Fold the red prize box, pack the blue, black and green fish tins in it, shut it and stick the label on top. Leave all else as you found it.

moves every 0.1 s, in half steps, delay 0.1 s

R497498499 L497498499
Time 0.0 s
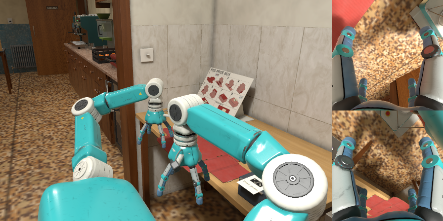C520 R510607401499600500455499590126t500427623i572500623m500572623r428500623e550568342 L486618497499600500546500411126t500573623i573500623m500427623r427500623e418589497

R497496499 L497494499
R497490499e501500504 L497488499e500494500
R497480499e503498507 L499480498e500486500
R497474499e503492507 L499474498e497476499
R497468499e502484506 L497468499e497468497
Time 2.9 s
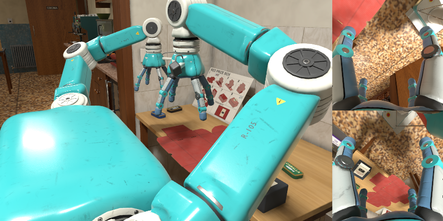C520 R509549401500600500455500589126t500427623i572500623m500572623r428500623e545521344 L485560497500600500546500411126t500573623i573500623m500427623r427500623e418532495

R500456500e500464500 L498458501e501462502
R500454500500500500500e498462501 L497454499e501460502
R497454499e499462503 L497454499e503460501
R497456499e499462503 L499456498e503460501
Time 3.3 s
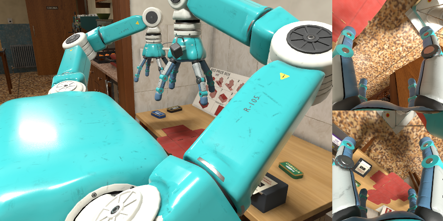C520 R509539401499600500455499589126t500427623i572500623m500572623r428500623e545513344 L485550497500600500545500411126t500573623i573500623m500427623r427500623e419524495

R500454500e498462501 L500452500e503460501
R500456500e499464503 L500456500e503462501
R499456498e499464503 L497456499e503462501
R497456499e499464503 L497456499e503464501
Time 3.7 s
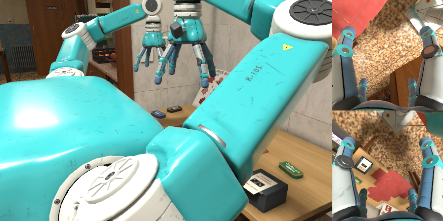C520 R510531401500600500455499589126t500427623i572500623m500572623r428500623e545505345 L486542497500600500546501411126t500573623i573500623m500427623r427500623e419516495

R497458499e499468503 L499458498e503466503
R500460500e501470504 L499460498e503468503
R500464500e503470503 L498464501e501466502
R499472498e505474502 L498472501e499470503
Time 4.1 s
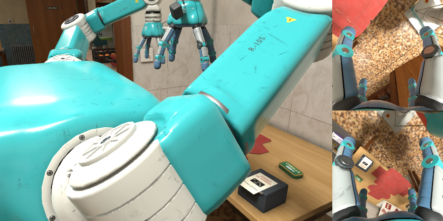C520 R510523401499600500455499589126t500427623i572500623m500572623r428500623e545498345 L486534497500600500546500411126t500573623i573500623m500427623r427500623e419509496

R497480499e503486503 L497480499e501482502
R498486501e501496504 L499486498
Re500502504
hold
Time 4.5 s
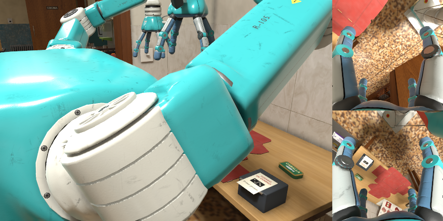C520 R510519401500600500455499589126t500427623i572500623m500572623r428500623e545496346 L486531497500600500546501411126t500573623i573500623m500427623r427500623e419506496

hold
hold
E499504
E494524
E487555
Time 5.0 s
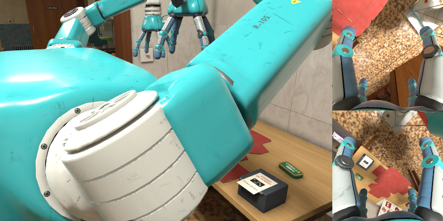C520 R510519401500600500455500589126t500427623i572500623m500572623r428500623e545496346 L486531497500600500546501411126t500573623i573500623m500427623r427500623e419506496

E479583
E476596
E479585
E486557
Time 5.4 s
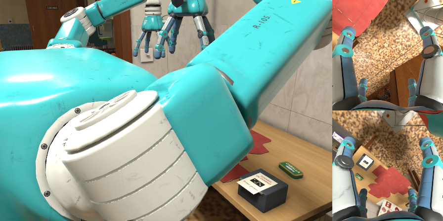C520 R510519401500600500455499589126t500427623i572500623m500572623r428500623e545496346 L486531497500600500545501411126t500573623i573500623m500427623r427500623e419506496

hold
hold
hold
hold
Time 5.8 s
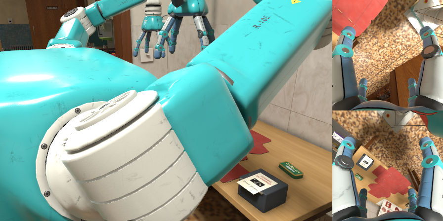C520 R510519401500600500455499589126t500427623i572500623m500572623r428500623e545496346 L486531497500600500545501411126t500573623i573500623m500427623r427500623e419506496

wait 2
Lt500499500
Lt500485506i493500503m500507503r507500503
Lt500457509i477500508m500523508r523500508
Lt500432502i458500508m500542508r542500508
Lt500420482i457500506m500543506r543500506
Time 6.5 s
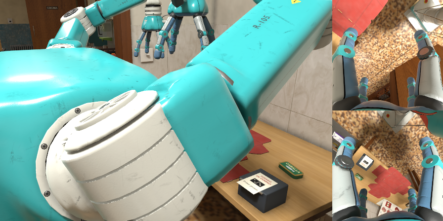C520 R510519401500600500455499589126t500427623i572500623m500572623r428500623e545496346 L486531497500600500545501411077t500535632i555500630m500445630r445500630e419506496

Lt500443479i463500501m500537501r537500501
hold
Lt500491494i491500499m500509499r509500499
Lt500497498i496500497m500506497r504500497
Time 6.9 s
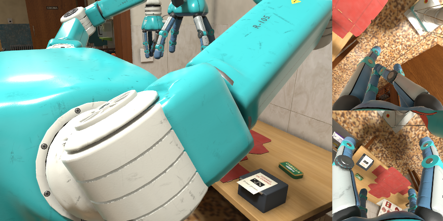C520 R510519401500600500455499589126t500427623i572500623m500572623r428500623e545496346 L486531497500600500545501411000t500482614i521500631m500476632r479500631e419506496

Lt500506504i493500488m500509488r507500488
Lt500514507i496500471m500510472r504500471
Lt500516508i502500466m500503463r498500466
Lt500516508i507500472m500505466r493500472
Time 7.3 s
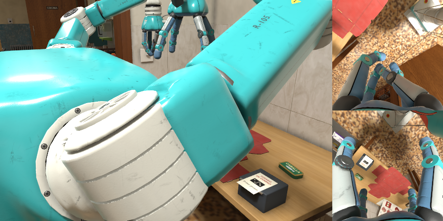C520 R510519401500600500455499589126t500427623i572500623m500572623r428500623e545496346 L486531497500600500545501411000t500485616i511500613m500478620r489500613e419506496

Lt500512505i507500485m500502477r493500485
Lt500505502i503500495m500497493r497500494
Li502500498m500497498r498500498
Rt500501500
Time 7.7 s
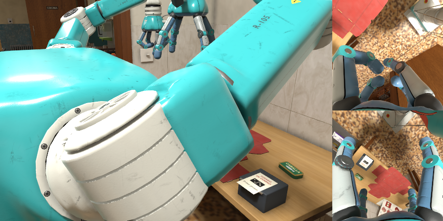C520 R510519401500600500455499589126t500427623i572500623m500572623r428500623e545496346 L486531497500600500545501411005t500500623i518500592m500481591r482500592e419506496

Rt500510504i493500503m500493503r507500503
Rt500538509i478500507m500478507r522500507 Lr499500500
Rt500564504i458500508m500458508r542500508
Rt500580486i457500505m500457505r543500505
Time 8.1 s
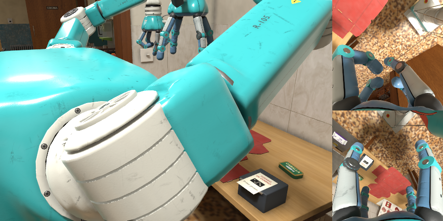C520 R510519401500600500455499589081t500461632i555500629m500555629r445500629e545496346 L486531497500600500545501411006t500500624i519500591m500481591r481500591e419506496

Rt500562479i462500501m500462501r538500501
Rt500535482i478500499m500478499r522500499
Ri494500500m500494500r506500500
Rt500503498i496500497m500492497r504500497
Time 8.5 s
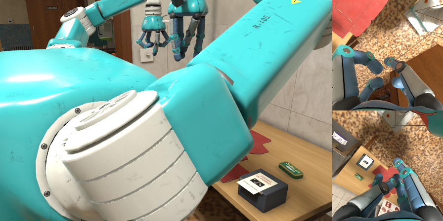C520 R510519401500600500455499589000t500518615i521500631m500524632r479500631e545496346 L486531497500600500545501411006t500500624i519500591m500481591r481500591e419506496

Rt500495503i495500488m500491488r505500488
Rt500486507i495500472m500489471r505500472
Rt500484508i500500465m500497463r500500465
Rt500486507i506500472m500497469r494500472
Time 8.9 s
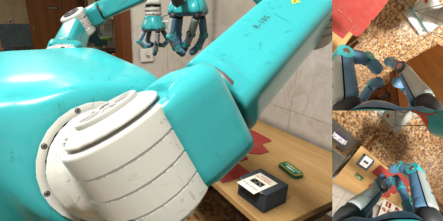C520 R510519401500600500455500589000t500511618i512500607m500521614r488500607e545496346 L486531497500600500545501411006t500500624i519500591m500481591r481500591e419506496

Rt500493504i507500485m500498478r493500485
Rt500495502i504500495m500503495r496500495
Ri503500498m500502497r497500498
Rm500501498
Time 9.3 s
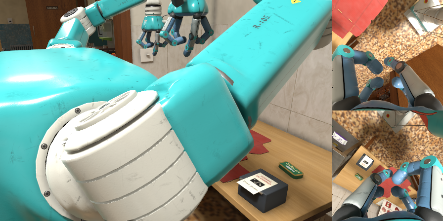C520 R510519401500600500455499589005t500501623i519500591m500519593r481500591e545496346 L486531497500600500545501411006t500500624i519500591m500481591r481500591e419506496

L499498498498500501500
L503502494497500499500
R499498498 L509508486494502497500
L514512479490504494500
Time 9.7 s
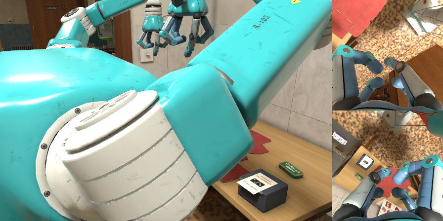C520 R510519401500600500455500589005t500500623i520500591m500519591r480500591e545496346 L487532495501600497545497411006t500500624i519500591m500481591r481500591e420506496

L519516472486504491500
L524520463485504488500
L526524455480502488500
L529526447475502486500
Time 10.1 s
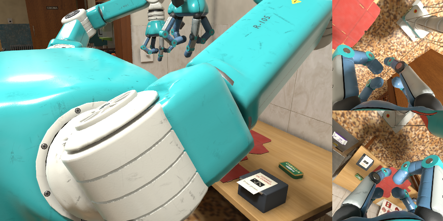C520 R510519401500600500455500589005t500500623i520500591m500519591r480500591e545496346 L493537486509598484542482411006t500500624i519500591m500481591r481500591e420508497

L532526440472502485500
L533524433468500485500
L534522426462496484500
L531518421458492484500
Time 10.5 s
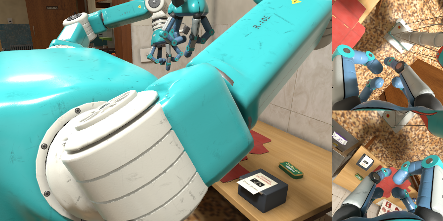C520 R510519401500600500455500589005t500500623i520500591m500519591r480500591e545496346 L500542473519591464539459417006t500500624i519500591m500481591r481500591e420511498

L529512417454488486500
L531508416450486486500
L532502418444482488500
L532494423442476492500
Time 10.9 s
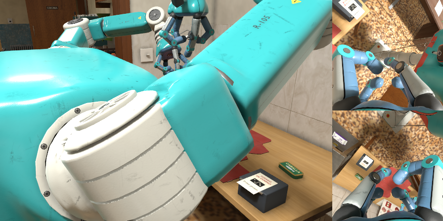C520 R510519401500600500455499589005t500500623i520500591m500519591r480500591e545496346 L508544453534567434542426447006t500500624i519500591m500480591r481500591e419515499

L534486435441468495500
L541478449440462497500
L549472472438456498500
L556472495437450501500
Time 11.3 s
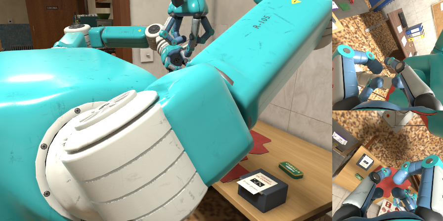C520 R510519401500600500455499589005t500500623i520500591m500519591r480500591e545496346 L517540443553538424548413491006t500500624i519500591m500480591r481500591e418520499

L556478516437446506500
L553490533438442512500
L550504548440440515500
L548516561440438520500
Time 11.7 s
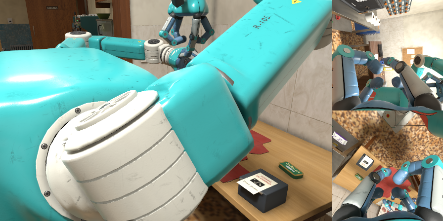C520 R510519401500600500455499589005t500500623i520500591m500519591r480500591e545496346 L531538452583510446544430556006t500500624i519500591m500480591r481500591e417526500

L549522567441438522500
Re500500500 L548528570442440523500e518548504
L543542565444444527500e522552504
L531562559446446535500e523556501
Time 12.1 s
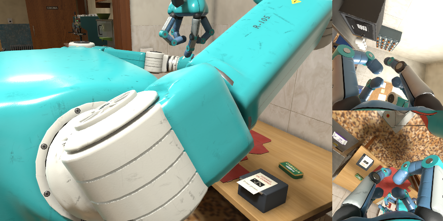C520 R510519401500600500455500589005t500500623i520500591m500519591r480500591e545496346 L541546467598512482521469593006t500500624i519500591m500480591r481500591e420536501

L516578548448450543500e524558499
L501592533453458547500e525554496
L488600520454462551500e524550494
L474600507455466553500e520550492
